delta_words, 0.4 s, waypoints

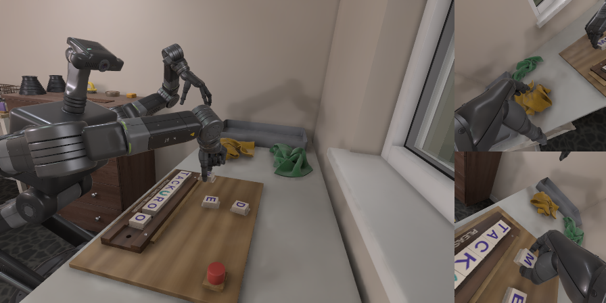R -43 336 695, 1 100 0, 15 -1 99, 18, tips 18 23 124, 15 68 125, 7 44 64, -10 41 58, -22 41 53. L -133 170 1053, 0 100 0, -98 0 19, 96, tips 15 12 123, 21 -106 124, 4 -106 125, -13 -107 122, -28 -104 102. Base. Camera 412, 2 34 94, 100 -6 0

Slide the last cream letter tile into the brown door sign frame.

R left 58 near 88 cw 1 close 15t500516496i502485496m500501498r500501499l500500499 L right 0 B500500500
